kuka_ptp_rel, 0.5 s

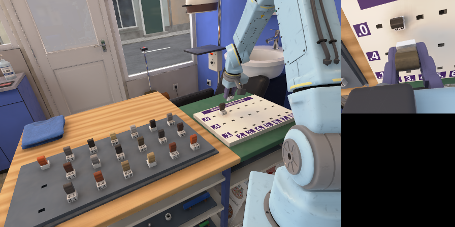R joints 70 32 10 112 -6 25 -27, 315 -447 125, 20 -17 -96, -67 -75 0, 25. Torso joints 572. Base. Camera 178 362 495, 41 -78 -48, -91 -41 -10

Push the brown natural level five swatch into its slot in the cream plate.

PTP_REL {A1 9.09, A2 4.61, A3 2.12, A4 -7.33, A5 -1.16, A6 4.46, A7 -9.17}
GRIP(0.0)
